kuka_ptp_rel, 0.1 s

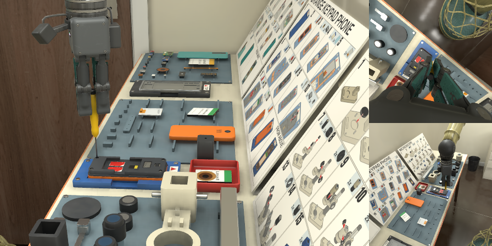R joints 124 36 46 133 -83 -56 -118, 522 -116 123, -1 0 -100, -37 93 1, 6. Torso joints 677. Base. Camera 726 -852 404, -7 92 -39, 100 7 0

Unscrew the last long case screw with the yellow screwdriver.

PTP_REL {A1 -0.25, A2 0.19, A3 0.29, A4 0.08, A5 -0.39, A6 -0.33, A7 -10.73}
GRIP(0.0)
